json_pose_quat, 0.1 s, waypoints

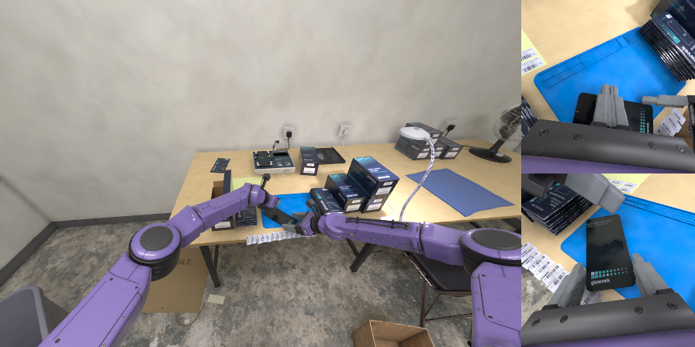R 607 -188 20, 60 58 -56, 70 -72 1, 71. L 689 -138 61, 43 -58 -70, -71 -69 14, 0. Camera 136 -9 648, 80 -8 -60, -10 -100 0
{"right": {"position": [0.607, -0.188, 0.020], "rotation": [0.175, -0.817, -0.334, -0.436], "gripper": 0.071}, "left": {"position": [0.689, -0.138, 0.061], "rotation": [0.208, 0.859, -0.331, 0.330], "gripper": 0.000}}

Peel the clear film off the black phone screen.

{"right": {"position": [0.607, -0.189, 0.019], "rotation": [0.174, -0.819, -0.329, -0.437], "gripper": 0.066}, "left": {"position": [0.689, -0.139, 0.064], "rotation": [0.203, 0.858, -0.337, 0.330]}}
